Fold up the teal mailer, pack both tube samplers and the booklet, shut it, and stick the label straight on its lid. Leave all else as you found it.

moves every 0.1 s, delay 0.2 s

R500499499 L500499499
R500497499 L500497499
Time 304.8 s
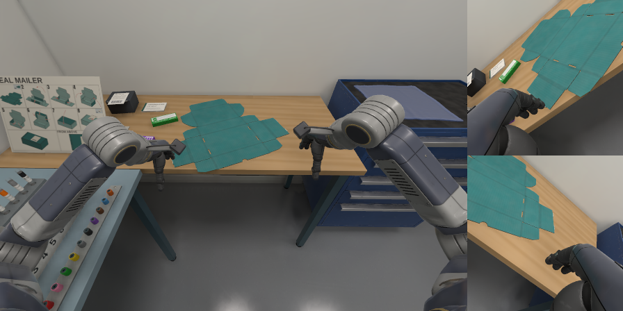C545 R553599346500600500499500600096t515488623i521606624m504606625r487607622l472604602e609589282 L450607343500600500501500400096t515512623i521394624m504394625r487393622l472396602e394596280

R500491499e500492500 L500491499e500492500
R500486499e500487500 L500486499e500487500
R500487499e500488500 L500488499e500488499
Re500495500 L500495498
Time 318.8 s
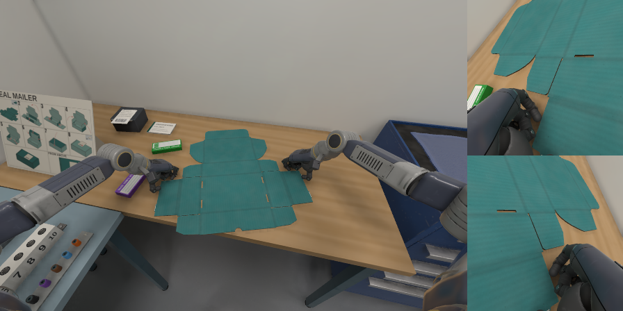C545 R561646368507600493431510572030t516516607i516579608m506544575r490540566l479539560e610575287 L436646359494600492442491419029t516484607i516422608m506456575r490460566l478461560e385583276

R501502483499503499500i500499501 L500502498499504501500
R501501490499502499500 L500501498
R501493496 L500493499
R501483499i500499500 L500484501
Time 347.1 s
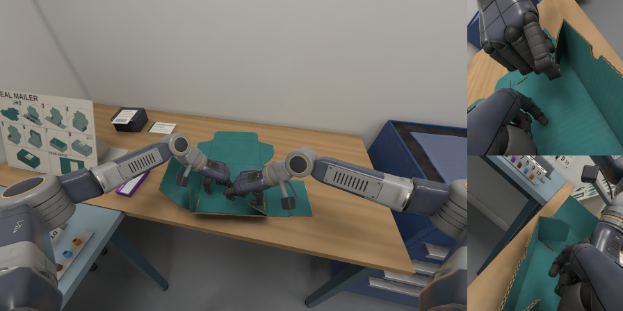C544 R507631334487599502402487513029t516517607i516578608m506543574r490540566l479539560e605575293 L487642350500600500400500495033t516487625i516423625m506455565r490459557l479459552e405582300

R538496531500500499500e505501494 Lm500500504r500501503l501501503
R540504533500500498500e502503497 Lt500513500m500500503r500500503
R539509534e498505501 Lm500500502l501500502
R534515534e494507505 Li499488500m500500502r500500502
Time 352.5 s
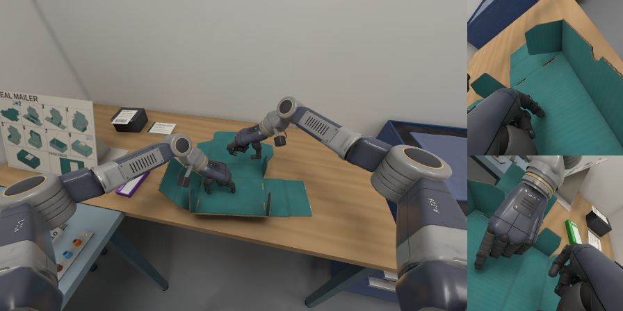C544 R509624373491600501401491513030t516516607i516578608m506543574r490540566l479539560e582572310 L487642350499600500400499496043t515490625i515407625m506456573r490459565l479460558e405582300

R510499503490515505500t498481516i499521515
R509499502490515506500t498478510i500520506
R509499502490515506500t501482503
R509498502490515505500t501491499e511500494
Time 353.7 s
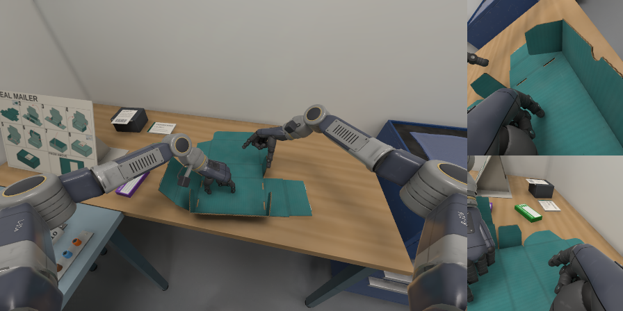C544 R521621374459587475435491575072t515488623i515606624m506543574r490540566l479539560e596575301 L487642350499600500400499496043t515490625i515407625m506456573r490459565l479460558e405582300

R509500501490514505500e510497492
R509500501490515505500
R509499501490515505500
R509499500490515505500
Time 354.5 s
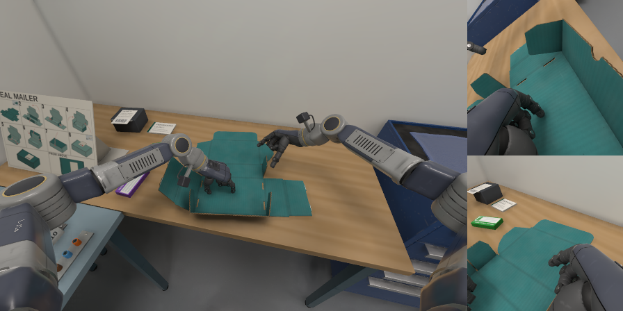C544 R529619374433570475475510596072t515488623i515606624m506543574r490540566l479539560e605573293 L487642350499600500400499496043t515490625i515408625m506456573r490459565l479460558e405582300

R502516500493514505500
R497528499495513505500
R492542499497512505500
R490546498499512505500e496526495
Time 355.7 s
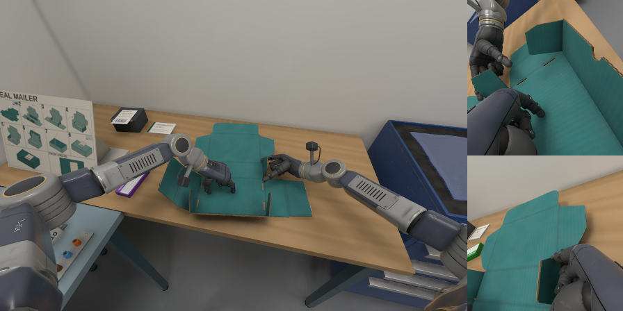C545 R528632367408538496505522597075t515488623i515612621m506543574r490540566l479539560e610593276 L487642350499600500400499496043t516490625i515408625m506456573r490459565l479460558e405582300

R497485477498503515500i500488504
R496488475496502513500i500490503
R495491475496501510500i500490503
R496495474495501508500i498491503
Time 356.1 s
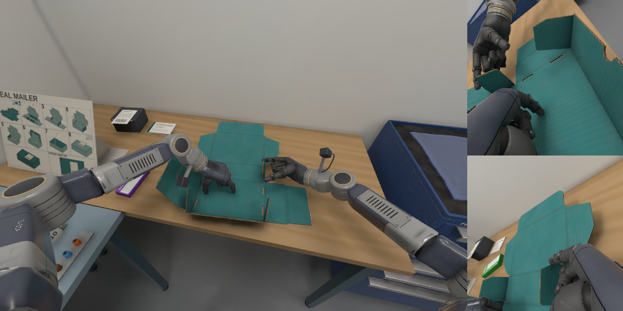C544 R527625359402518501506526596073t515488623i517607623m506543574r490540566l479539560e611601265 L487642350500600500400500496056t514501624i515404625m506456573r490459565l479460558e405583300

R496500474494500505500i498491503
R496504475494499504500i497489503
R497508479495497503500i496488503
R498510484496496502500i493489503
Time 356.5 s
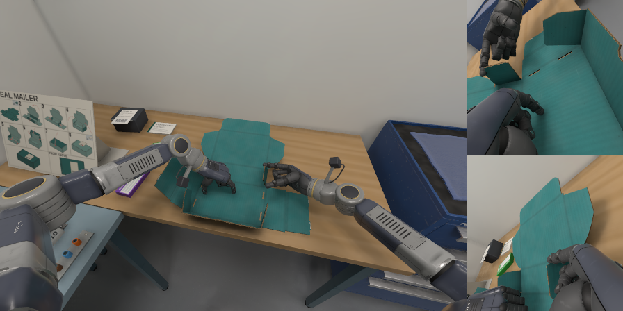C544 R527623351400509503506531595073t515488623i521608623m506543574r490540566l479539560e613602257 L487643350500600500400500496059t514504624i515403625m506456573r490459565l479460558e405583300

R498510490i489491502
Ri487493501
Ri486495500
Ri485499499
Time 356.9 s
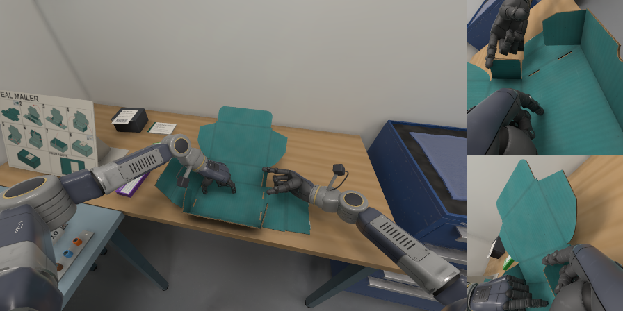C544 R527623346400506501502531595068t515488623i525599627m506543574r490540566l479539560e612605252 L487643350500600501400500496059t514503624i515403625m506456573r490459565l479460558e405583300

Ri485504497
Ri485508496
R500511498i484510495
R496511488495506498500i484512494e508491490
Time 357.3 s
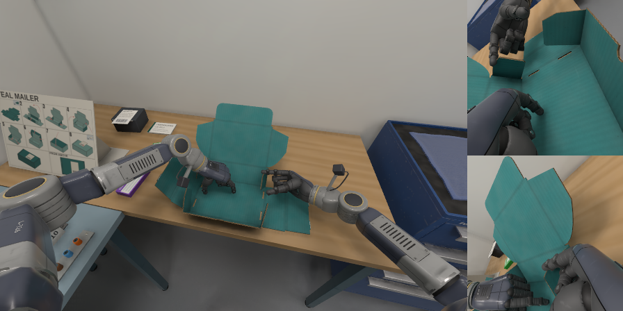C544 R527622346400505500502531595066t515488623i521594628m506543574r490540566l479539560e612605252 L487643350500600501400500496059t514503624i515403625m506456573r490459565l479460558e405583301

R492512478496512498500i483512493e510489480
R495515482499509499500i482511493e502499479
R500518493502503498500i482512492e491513482
R503521500507501497500i483515491e477526480
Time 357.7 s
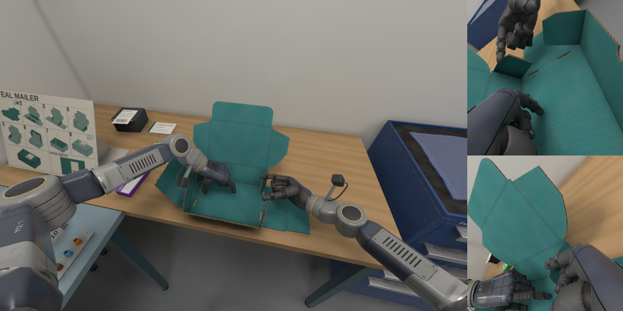C544 R524623340401505510511530595067t515488623i517597627m506543574r490540566l479539560e613605247 L487643351500600501400500496058t513503624i515403625m506456573r490459565l479460558e405583301

R504522503510501496500i483518490e469531478
R505519505505501497500i484521488
Ri485525487
R507515507496502498500i485527486
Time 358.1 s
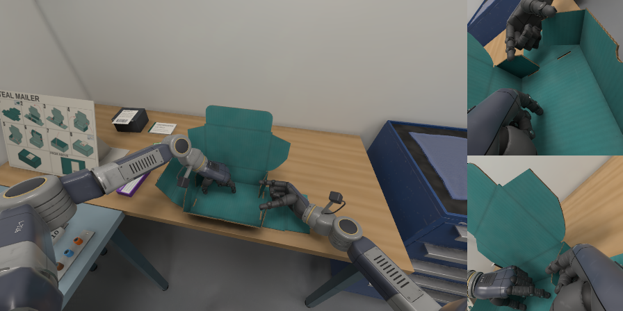C544 R523626338401505512512513598065t515488623i513592627m506543574r490540566l479539560e603616237 L487643351500600501400500496058t513503624i514403624m506456573r490459565l479460558e406583301

Ri485528485
R508515508i486528484
hold
Ri484521487
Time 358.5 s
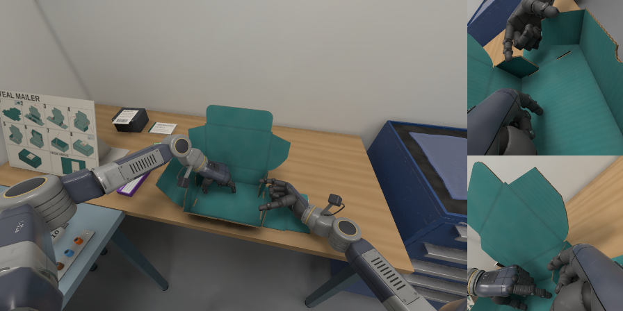C544 R522625338401505511512511599070t515488623i516602624m506543574r490540566l479539560e600619236 L487643351500600501400500496058t512502624i514402624m506456573r490459565l479460558e406583302

Ri482512492
Ri481505495
Ri478497498
Rt499500500i476493499
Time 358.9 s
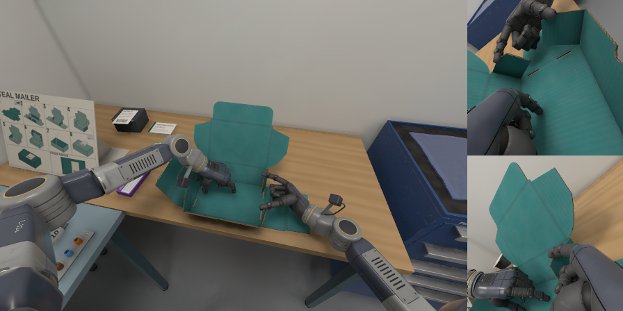C544 R523626339401506512513509599077t516488623i524617619m506543574r490540566l479539560e599619235 L487643351500600501400500496058t513503624i514403624m506456573r490459565l479460558e406583301

Ri476491499
Ri476492499
Ri477493499
Ri479496498
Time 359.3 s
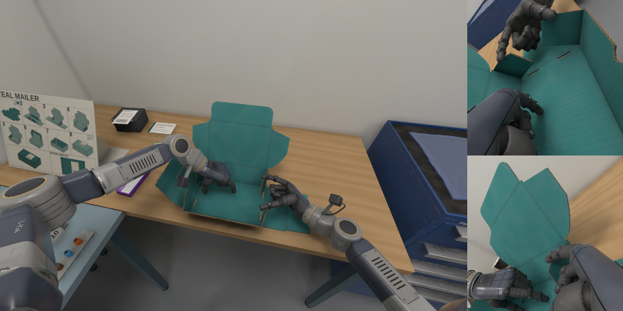C544 R523626339401506513513510599071t516488623i522604624m506543574r490540566l479539560e599619235 L487643351500600501400500496058t513503624i514403624m506456573r490459565l479460558e406583301

Rt498500500i481501497
hold
Ri487513495
Ri487516494
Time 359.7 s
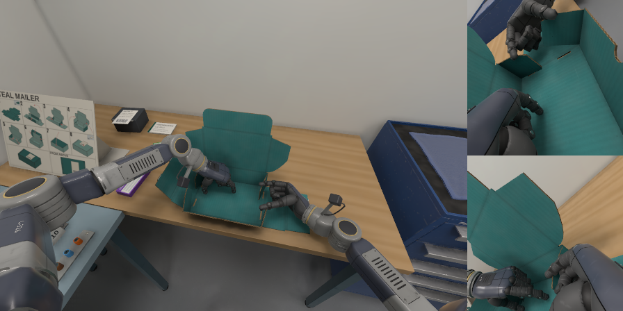C544 R523626338401506512513512598061t516488623i512585627m506543574r490540566l479539560e600619236 L487643351500600501400500496058t513503624i514403624m506456573r490459565l479460558e406583301

Ri487519493
Rt497500500i487522492
Ri488525491
Ri488526491
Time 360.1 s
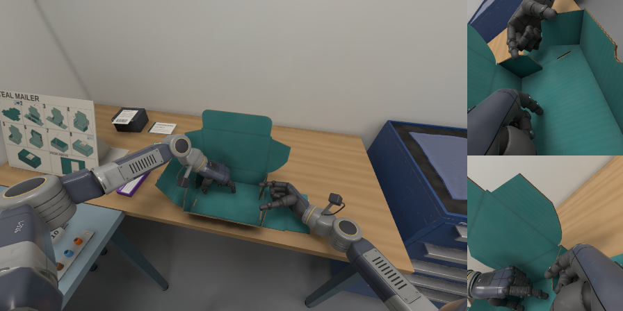C544 R523627338401506512513513598060t516488623i512584627m506543574r490540566l479539560e601618236 L487643351500600501400500496058t513503624i514403624m506456573r490459565l479460558e405583301

Ri489526491
Rt497499500i489526491
Ri490525491
Ri491525491
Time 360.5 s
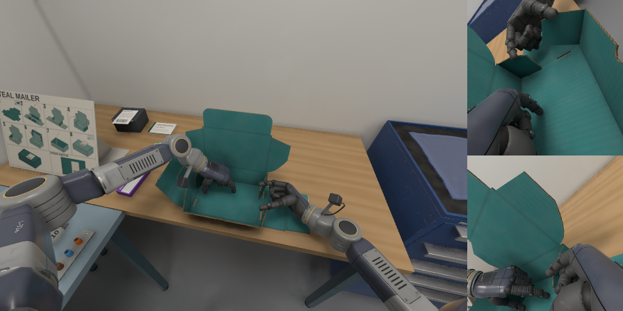C544 R523626338401505512512513598063t515488623i512589626m506543574r490540566l479539560e601618236 L487643351500600501400500496058t513503624i514403624m506456573r490459565l479460558e406583301

Ri492525490
Ri492524490
Ri491522491
Ri489518492
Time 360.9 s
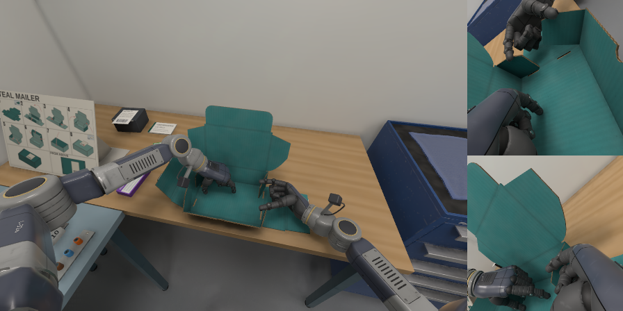C544 R523626338401505512512512599067t515488623i517597625m506543574r490540566l479539560e600618236 L487643351500600501400500496058t513503624i514403624m506456573r490459565l479460558e406583301

Ri488514494
Rt498500500i488510495
Ri487508496
Rt499500500i485507496
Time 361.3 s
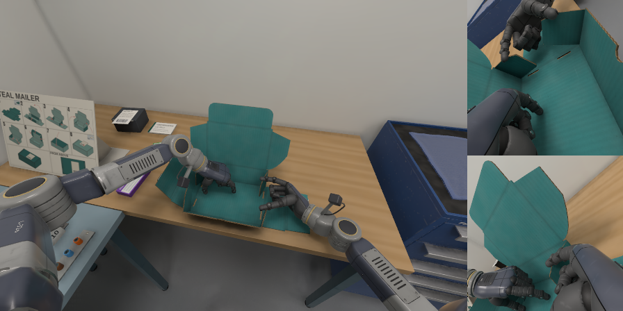C544 R523626338401506512512511599070t515487623i520602624m506543574r490540566l479539560e600619236 L487643351500600501400500496058t513503624i514403624m506456573r490459565l479460558e406583301

Ri485506496
Ri486507496
Ri486508495
Rt498501500i485509495
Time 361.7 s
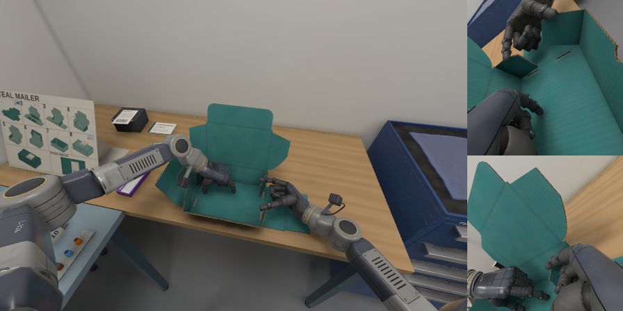C544 R523626338401505512513512599067t515487623i518596626m506543574r490540566l479539560e600619236 L487643351500600501400500496058t513503624i514403624m506456573r490459565l479460558e406583301

Ri485510494
hold
hold
Ri488517494
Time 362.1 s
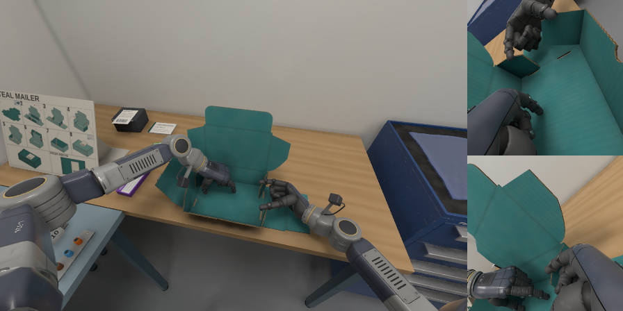C544 R523626338401505512513512598063t515489623i515590626m506543574r490540566l479539560e600618236 L487643351500600501400500496058t513503624i514403624m506456573r490459565l479460558e406583301

Rt498499499
Ri489519494
hold
Rt498500499i490519493
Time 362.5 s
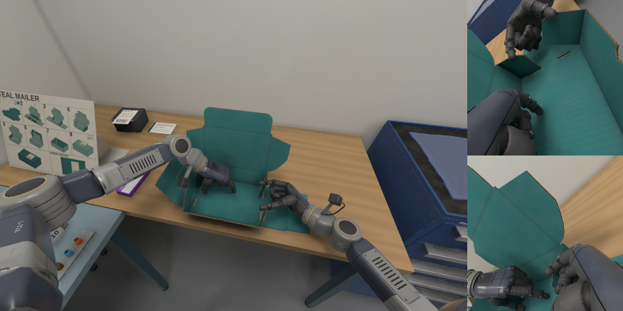C544 R523626338401505512513512598063t516488623i514589627m506543574r490540566l479539560e600618236 L487643351500600501400500496058t513503624i514403624m506456573r490459565l479460558e406583301

Ri490519493
Rt498502500i491520492
Rt497502501i491521493
Rt497503501
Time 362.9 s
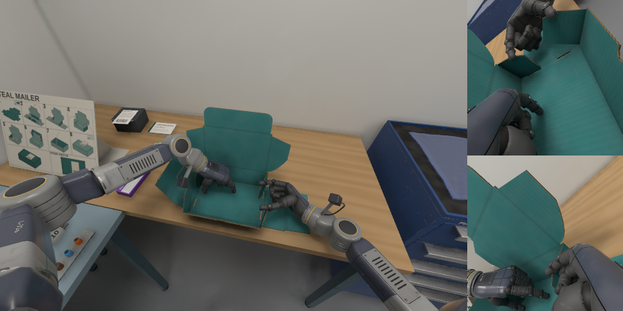C544 R523626338401505512512512598063t516489622i514589627m506543574r490540566l479539560e600618236 L487643351500600501400500496058t513503624i514403624m506456573r490459565l479460558e406583301

Rt498504501i491520493
Rt498502500
hold
hold
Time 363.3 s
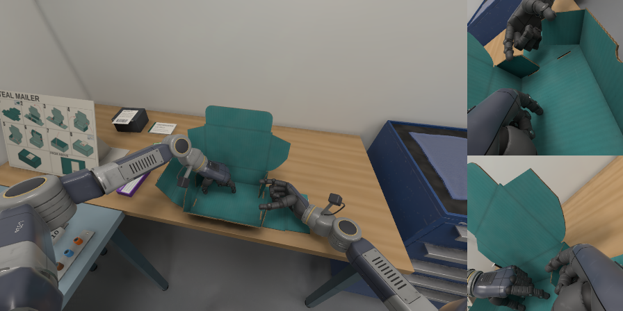C544 R523626338401505512512512598061t515493623i516594626m506543574r490540566l479539560e600618236 L487643351500600501400500496058t513503624i514403624m506456573r490459565l479460558e406583301

Ri489515494
Ri488514494
hold
Ri488513495
hold
Ri487513495
Ri487513494
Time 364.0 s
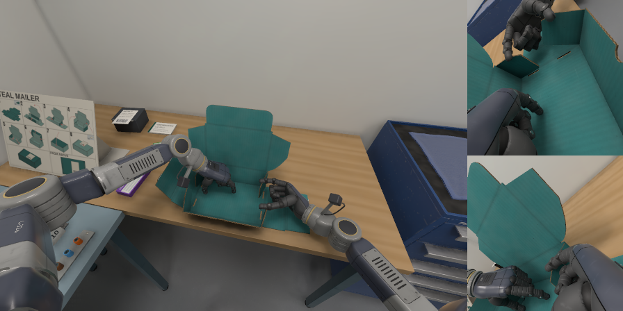C544 R523626338401505512512512599062t515492623i517594626m506543574r490540566l479539560e600618236 L487643351500600501400500496058t513503624i514403624m506456573r490459565l479460558e406583301

hold
Rt498500500i487515493
hold
Ri487518492
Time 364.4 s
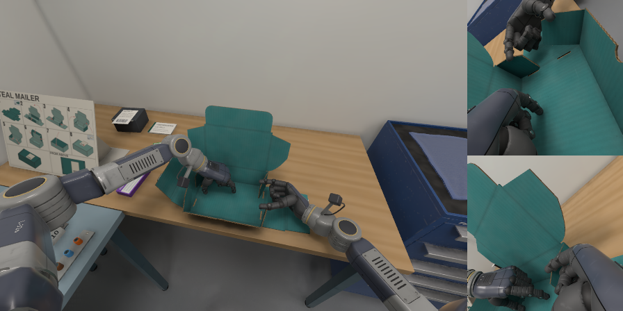C544 R523626338401505512512512598060t515492623i516592627m506543574r490540566l479539560e600618236 L487643351500600501400500496058t513503624i514403624m506456573r490459565l479460558e406583301

hold
Ri487518492
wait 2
Ri488517493
Rt499500499
hold
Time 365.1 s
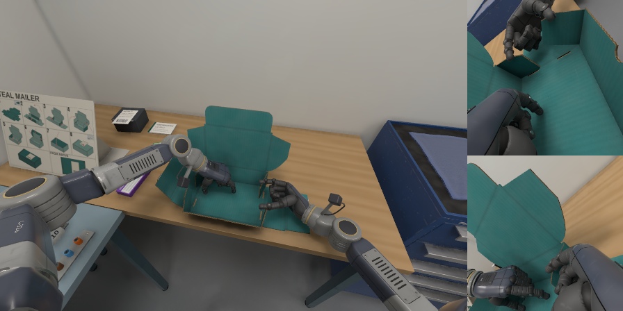C544 R523626338401505512512512599061t515492623i516593626m506543574r490540566l479539560e600618236 L487643351500600501400500496058t513503624i514403624m506456573r490459565l479460558e406583301

hold
hold
hold
hold
R506509502490504499500t498500500
